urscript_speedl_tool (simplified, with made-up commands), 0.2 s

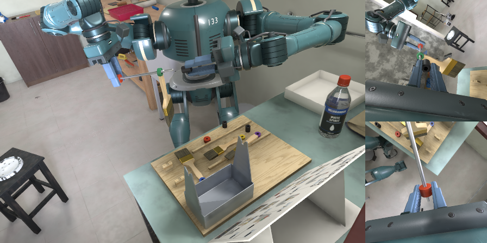R -228 318 644, 13 99 -5, -17 -2 -98, 23. L -14 295 618, -96 19 20, 23 95 20, 18. Base. Camera 1433, -8 61 79, 99 13 0

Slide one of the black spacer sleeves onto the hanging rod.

right: speedl(in_tool([0.000, 0.000, 0.000, 0.00, 0.00, 0.00]), a=5)
right: rq_move(255)
left: speedl(in_tool([-0.011, -0.054, -0.003, 0.20, -0.07, -0.13]), a=5)
left: rq_move(255)
set_base([0.000, 0.000, 0.00])
